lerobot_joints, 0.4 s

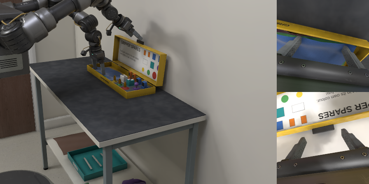R joints 118 2 -124 73 -56 -11 -10, 758 -90 1046, 74 -8 -67, 11 99 0, 95. L joints 104 1 -128 77 -53 14 -17, 614 67 831, 14 -2 -99, 11 99 0, 110. Torso joints 661. Base. Camera -323 -1587 1436, 55 75 -36, 81 -59 2
{"right_j1.pos": 117.8, "right_j2.pos": 1.5, "right_j3.pos": -124.3, "right_j4.pos": 73.5, "right_j5.pos": -56.2, "right_j6.pos": -11.2, "right_j7.pos": -10.3, "right_grip.pos": 86, "left_j1.pos": 104.0, "left_j2.pos": 0.9, "left_j3.pos": -127.7, "left_j4.pos": 77.2, "left_j5.pos": -52.9, "left_j6.pos": 13.8, "left_j7.pos": -17.4, "left_grip.pos": 100, "t1.pos": 661.0, "forward.pos": 0.0, "left.pos": 0.0, "turn_left.pos": 0.0}

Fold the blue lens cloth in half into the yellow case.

{"right_j1.pos": 117.8, "right_j2.pos": 1.5, "right_j3.pos": -124.3, "right_j4.pos": 73.5, "right_j5.pos": -56.3, "right_j6.pos": -11.2, "right_j7.pos": -10.3, "right_grip.pos": 86, "left_j1.pos": 103.8, "left_j2.pos": 0.9, "left_j3.pos": -127.7, "left_j4.pos": 77.3, "left_j5.pos": -53.0, "left_j6.pos": 13.7, "left_j7.pos": -17.2, "left_grip.pos": 100, "t1.pos": 660.9, "forward.pos": 0.0, "left.pos": 0.0, "turn_left.pos": 0.0}
